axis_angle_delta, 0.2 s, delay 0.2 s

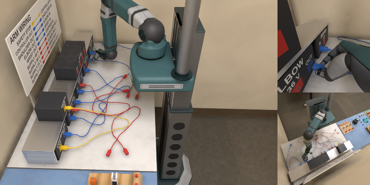R 414 -442 834, 69 -11 -72, -11 -99 4, 2, tips 17 35 124, 16 59 125, 7 45 62. Base. Camera 149 1010 1814, -3 -75 -66, -100 3 1

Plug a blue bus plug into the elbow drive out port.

position: 1.2 0.0 0.1; rotation: 0.62 -0.35 0.70 0.7; gripper: 0.0; thumb: 0.3 3.0 -1.4; index: 0.6 -3.1 -1.6; middle: 0.0 0.0 0.0
base: 0.0 0.0 0.0
